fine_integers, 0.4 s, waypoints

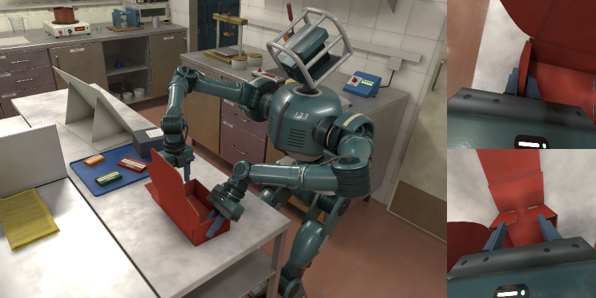R 510 -100 81, 1 6 -100, -100 1 -1, 65. L 531 107 34, 62 -3 -78, -3 -100 1, 14. Base. Camera 978 723 751, -54 -68 -50, -79 61 3
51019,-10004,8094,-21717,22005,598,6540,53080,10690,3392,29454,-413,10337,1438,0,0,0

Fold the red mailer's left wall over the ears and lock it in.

50578,-10256,5703,-21923,22056,377,6715,53281,10745,2777,29501,-422,10343,609,0,12,4
